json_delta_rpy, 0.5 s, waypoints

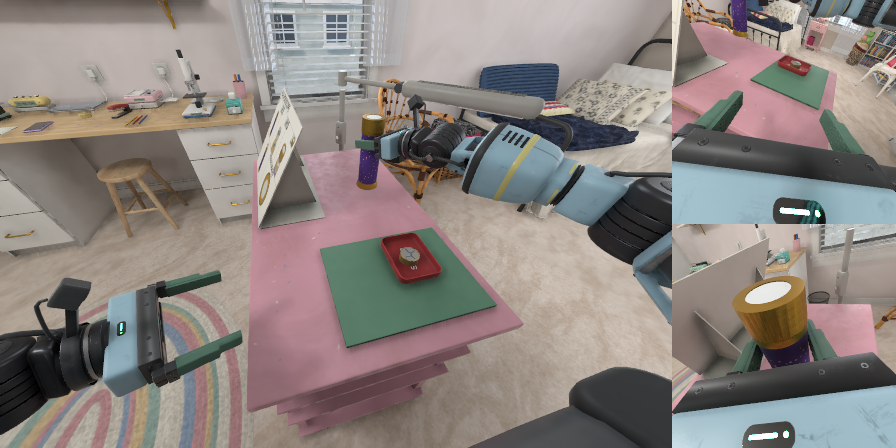R 804 -263 194, 88 42 -24, 43 -90 0, 55. L 449 101 117, 32 -92 -25, -95 -32 -1, 108. Base. Head -15 42. Camera 242 -22 435, 72 -19 -67, -26 -97 0

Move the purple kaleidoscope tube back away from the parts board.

{"right": {"position": {"x": 59.2, "y": -56.0, "z": -32.3}, "rotation": {"roll": 0.0, "pitch": -0.1, "yaw": -11.8}, "grip": 0.41}, "left": {"position": {"x": -0.2, "y": 0.2, "z": 0.1}}, "base": {"forward": 0.0, "left": -0.1, "turn_left": 0.0}}
